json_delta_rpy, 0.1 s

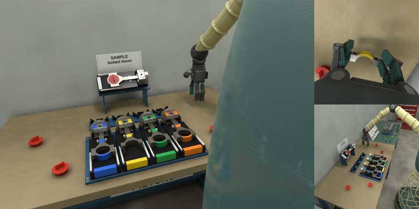R 811 -511 56, 2 0 -100, 90 -43 1, 75. Base. Camera 62 227 473, 77 -49 -41, -55 -83 -4

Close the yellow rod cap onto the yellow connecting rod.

{"arm": {"position": {"x": -9.8, "y": 18.9, "z": 7.5}, "rotation": {"roll": 0.0, "pitch": 0.0, "yaw": 3.1}, "grip": 0.59}}
